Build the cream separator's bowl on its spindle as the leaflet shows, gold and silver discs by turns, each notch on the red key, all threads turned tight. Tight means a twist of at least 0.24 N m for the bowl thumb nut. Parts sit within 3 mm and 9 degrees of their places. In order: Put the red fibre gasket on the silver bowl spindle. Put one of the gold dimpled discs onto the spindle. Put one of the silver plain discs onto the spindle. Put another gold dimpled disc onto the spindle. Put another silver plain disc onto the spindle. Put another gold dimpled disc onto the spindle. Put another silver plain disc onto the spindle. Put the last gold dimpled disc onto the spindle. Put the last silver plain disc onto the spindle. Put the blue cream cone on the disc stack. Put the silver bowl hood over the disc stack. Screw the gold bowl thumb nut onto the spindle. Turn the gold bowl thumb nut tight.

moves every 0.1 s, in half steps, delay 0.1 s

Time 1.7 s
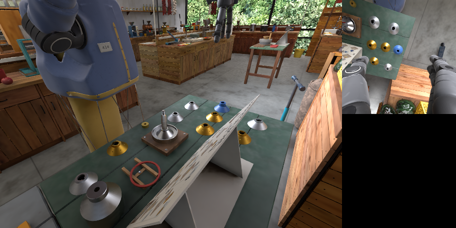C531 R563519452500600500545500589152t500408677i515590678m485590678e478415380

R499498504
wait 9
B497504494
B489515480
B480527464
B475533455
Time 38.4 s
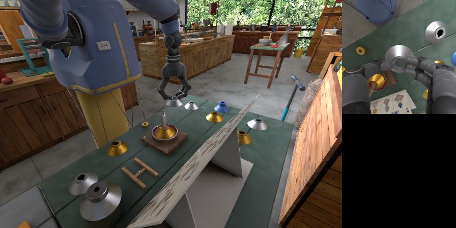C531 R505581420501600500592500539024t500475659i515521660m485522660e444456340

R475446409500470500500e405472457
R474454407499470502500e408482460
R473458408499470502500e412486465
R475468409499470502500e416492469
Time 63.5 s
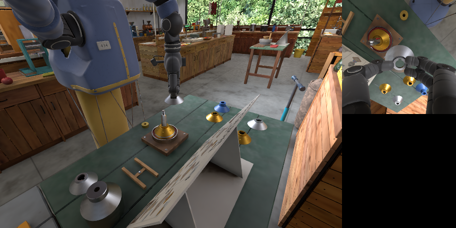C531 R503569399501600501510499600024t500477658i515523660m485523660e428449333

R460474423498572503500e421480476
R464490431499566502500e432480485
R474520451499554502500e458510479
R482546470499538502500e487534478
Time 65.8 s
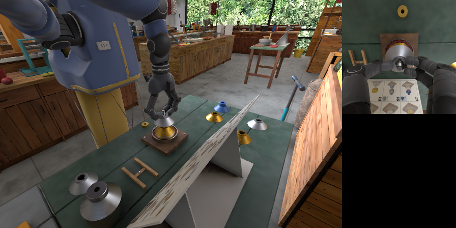C531 R493583380500600500569500573024t500477659i515523660m485523660e412456322

R499508502
R499508502
R499508504498498499500
R499508504
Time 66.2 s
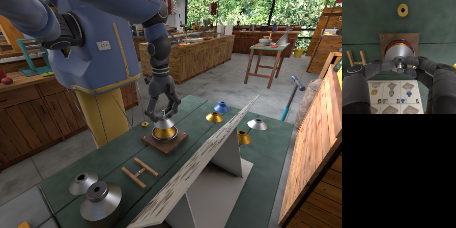C531 R493586380500600500569500573024t500477659i515523660m485523660e412458322

R500506503500500500500t500507496m500496499
R500506503
R500508503e501504498
R500508503
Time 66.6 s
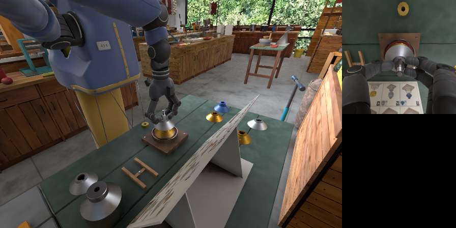C531 R493588380500600500568500573024t500477658i515523660m485523660e413459322

R500506503
R499508504
R500508503
R500508503
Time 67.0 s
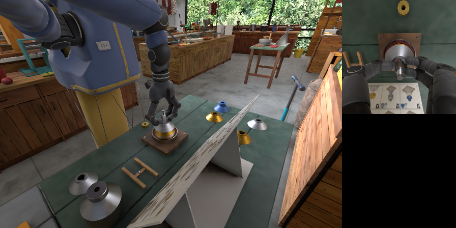C531 R493590380500600500568500573024t500477658i515523660m485523660e414460322

R499508504
R499508504
R500508503
R500508503
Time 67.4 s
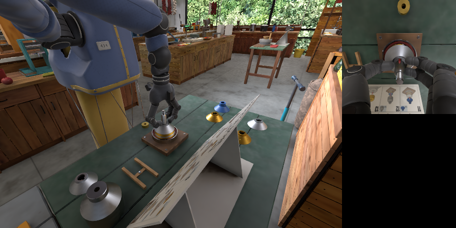C531 R493593380500600500568500573024t500477658i515523660m485523660e415462321

R500508503t500504498i500497499m500497499
Rt500501500i500499500m500499500
Rt500499500i500501500m500501500
Rt500497500i500503500m500503500
Rt500496500i500505500m500505500
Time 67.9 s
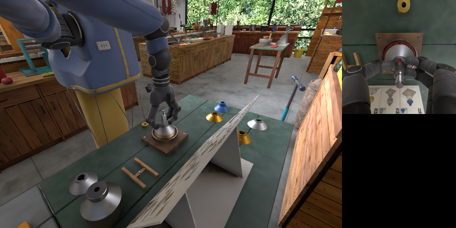C531 R493594380500600500568500573024t500477658i515523660m485523660e415463321

Rt500493501i500506500m500506500
Rt500494500i500505500m500507500
Rm500504500
Ri500502500
